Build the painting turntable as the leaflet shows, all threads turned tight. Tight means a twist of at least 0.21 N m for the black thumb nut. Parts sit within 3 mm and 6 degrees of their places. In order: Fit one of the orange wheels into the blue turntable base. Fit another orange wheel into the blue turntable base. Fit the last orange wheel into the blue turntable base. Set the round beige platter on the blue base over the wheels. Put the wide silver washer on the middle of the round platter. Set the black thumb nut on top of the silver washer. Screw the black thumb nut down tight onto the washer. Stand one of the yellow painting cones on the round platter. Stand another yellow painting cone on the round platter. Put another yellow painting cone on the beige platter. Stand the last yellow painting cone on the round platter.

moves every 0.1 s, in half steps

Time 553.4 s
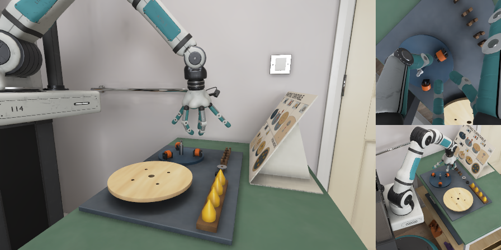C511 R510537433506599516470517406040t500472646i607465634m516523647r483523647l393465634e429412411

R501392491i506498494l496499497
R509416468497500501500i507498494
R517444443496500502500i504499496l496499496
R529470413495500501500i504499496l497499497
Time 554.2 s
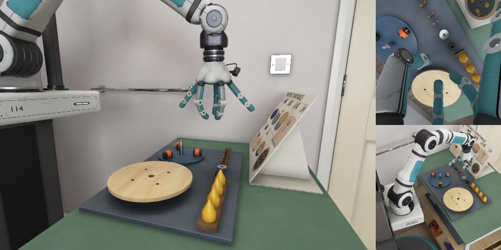C511 R521521399503600509470510405040t500472646i609464633m516523647r483523647l388464630e428410399

R536498380492500502500i504499496
R538498381490500501500
R537500383490500501500
R535506391492500502500
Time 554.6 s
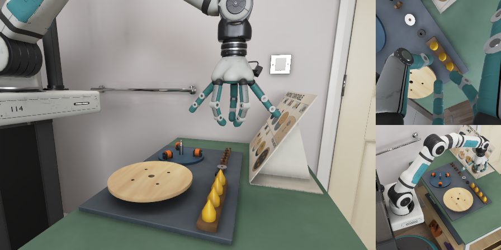C511 R529521373501600503470503405040t500472646i610465632m516523647r483523647l388464629e435417390

R530516404493500500500
R519542435
R508562466496500500500
R501560489
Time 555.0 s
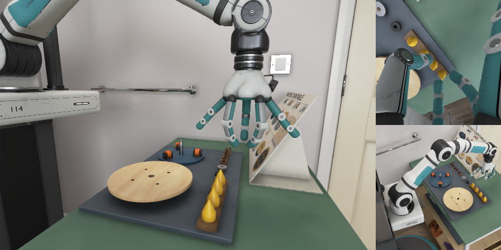C511 R533531361500600500470500405040t500472646i610465632m516523647r483523647l388464629e441426384

R499542497
R497522501
hold
hold
hold
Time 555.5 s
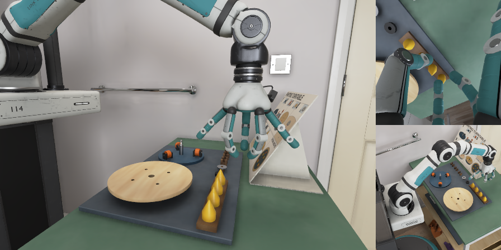C511 R533536361500600500470500405040t500472646i610465632m516523647r483523647l388464629e443429384

Rt500496502i502499498m502503501r498502501l501500501
Rt500482506i496501503m511515505r490514505l507502506
Rt500464505i486504509m523532505r477532505l517505512
Rt500450500i481506512m530542500r470542500l523507515
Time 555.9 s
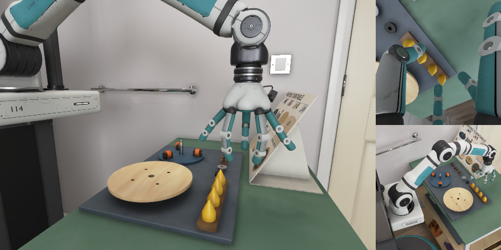C511 R533536361500600500470500405094t500444652i598468641m532545653r468545653l399467638e443429384

Rt500458495i486505508m526535495r474536495l520507511
Ri493502503r485521494l512504506
Rt500490496i499500499
Ri502499498
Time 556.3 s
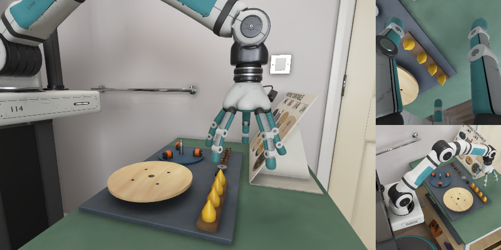C511 R533536361500600500470500405158t500411647i583473650m553572647r448572647l414472646e443429384

Ri503499497
Ri504499496
Rt500506500i506498497m500501498r502497500l503501500
Rt500504500i494502502r509488505l514505505
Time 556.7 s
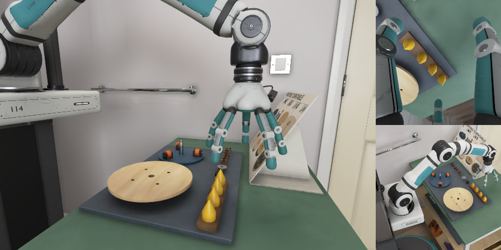C511 R533536361500600500470500405158t500414646i586472648m553572646r449571647l417473647e443429384

Rt500503500i486505505m499500499r509488504l514505504
Rt500504500m498497501r509488504l514505504
Ri486505504m497496501r505492501l510503502
Rt500504501i485505503m497496501r504494501l508502501
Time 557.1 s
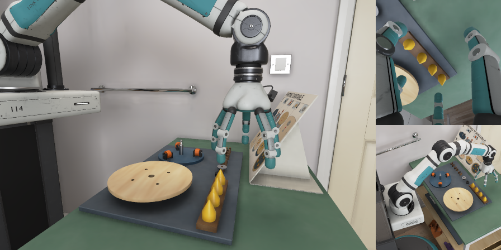C511 R533536361500600500470500405142t500418646i569478654m550569646r459557651l432478651e443429384

Rt500503500i485505502m498497500r503495500l506502500
Rt500502500i485505502m498496500r503496500l505502500
Ri485505501m498497500r503496500l505502500
Ri485505500r503496499l505501499
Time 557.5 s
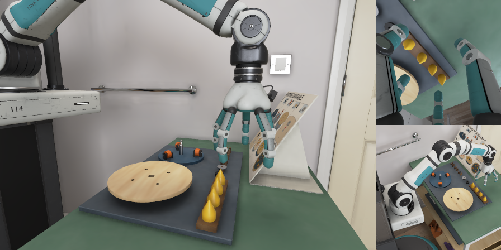C511 R533536361500600500470500405133t500421647i550484656m547565647r462552651l439480651e443429384

Ri485505499m499499500l504501499
Ri485505498r502497499l504501499
Rt500499500i486505498r503496499l504501499
Rt500498500i486505497l504502499 B497501500
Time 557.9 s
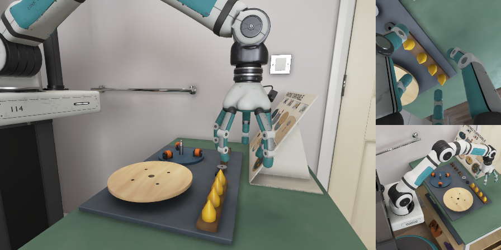C511 R533536361500600500470500405129t500420647i532490654m547564647r466547650l445482650e443429384

Rt500498500i486504496r503496499l504502499 B488504500
Rt500498500i486504496r503497499l504501499 B476507500
Ri486504495r502497499l504501499 B464511500
Ri487504494r502497498l504501498 B453515500
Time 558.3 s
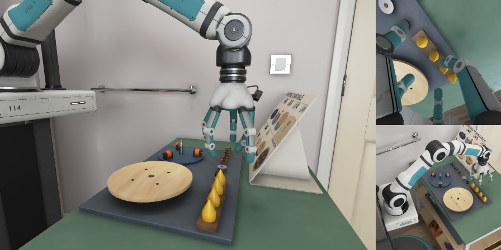C511 R524536369500600500470500405128t500418647i515495649m547564647r469544649l449484649e436428390

Ri487504493r502497498l504501498 B446517500
Ri488504493r502497498l503501498 B441518500
Ri488504492 B440518500
Ri488504492 B441518500
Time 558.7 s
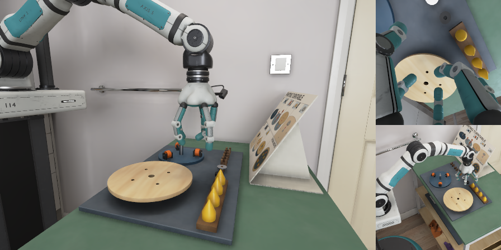C511 R505535388500600499470500405125t500417647i500500640m547564647r471540647l453485647e418428408

Ri489504491 B445517500
Ri490503491 B452515500
Ri493502492 B461512500
Ri495502493 B472509501
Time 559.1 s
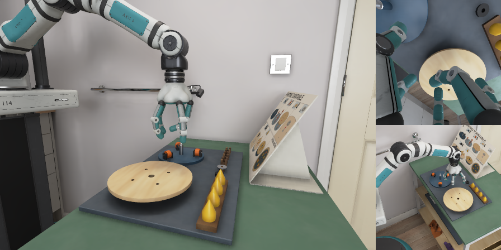C511 R490535402500600499470500405125t500417647i489503630m547564647r471540647l453485646e402429423

Ri496501494 B484505500
Ri497501495
Ri498501495
Ri498501495
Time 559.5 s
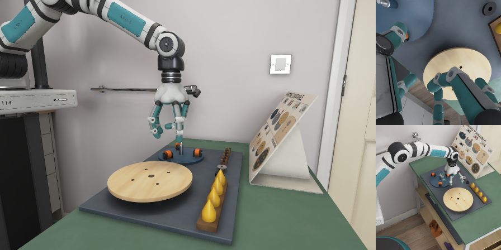C511 R489536403500600500470500405125t500417647i485505623m547564647r471540647l453485646e399429426

Ri498501495
Ri498500495
Ri499500495
Ri499500496
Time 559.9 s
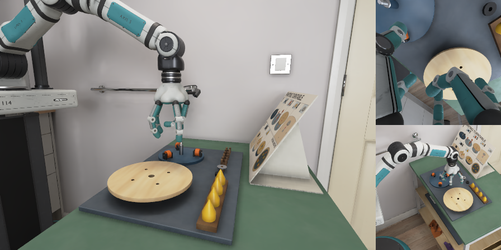C511 R488536404500600500470500405125t500417647i483505616m547564647r471540647l453485646e399429426

Ri499500496
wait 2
R489498496497500494500
R474498492495502485500
R458494485489504475500
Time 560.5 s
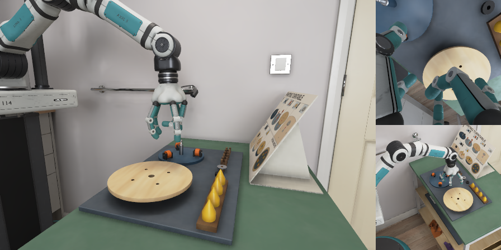C511 R486536403505600497469499405125t500417647i483505614m547564647r471540647l453485646e396425427

R446494481485504466500
R438496480486504460500
R432498477486504455500
R432500475488504452500
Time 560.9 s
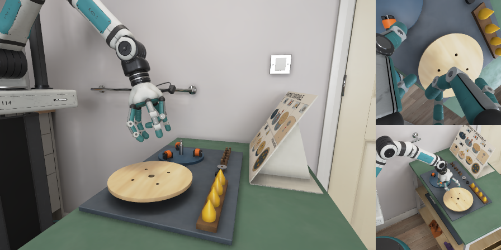C511 R475535398533593486466498406125t500417647i483505613m547564647r471540647l453485646e380409429

R432500477490504453500
R432500477494504455500
R434500478496506454500
R434500474499508453500
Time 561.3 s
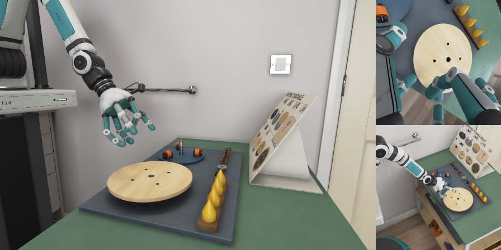C511 R461535394562576480463505407125t500417647i483505613m547564647r471540647l453485646e370403428

R436500475499508453500
R438506476503508455500
R442512476504510456500
R451524477506510457500
